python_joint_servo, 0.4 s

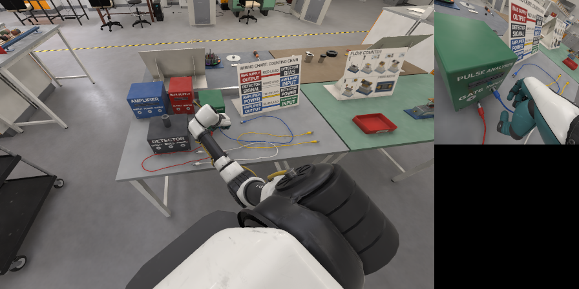R joints 20 11 84 -26 -89 85, 503 -413 935, 21 0 -98, 5 -100 1, 14, tips 17 27 106, 17 67 108, 6 43 74, -10 40 65, -21 39 59. Torso joints 441. Base. Head -38 52. Camera 51 -50 1536, 48 -38 -79, -62 -79 0
arm.servo_j([0.357, 0.194, 1.468, -0.457, -1.562, 1.491])
arm.gripper.move(0.014)
arm.move_thumb(0.017, 0.027, 0.106)
arm.move_index(0.017, 0.067, 0.108)
arm.move_middle(0.006, 0.043, 0.074)
arm.move_ring(-0.010, 0.040, 0.065)
arm.move_little(-0.021, 0.039, 0.059)
torso.move(0.441)
base.move(0.000, 0.000, 0.000)
head.move(-0.665, 0.907)

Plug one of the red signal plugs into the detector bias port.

arm.servo_j([0.281, 0.193, 1.549, -0.474, -1.446, 1.211])
arm.move_middle(0.006, 0.044, 0.074)
arm.move_ring(-0.010, 0.040, 0.066)
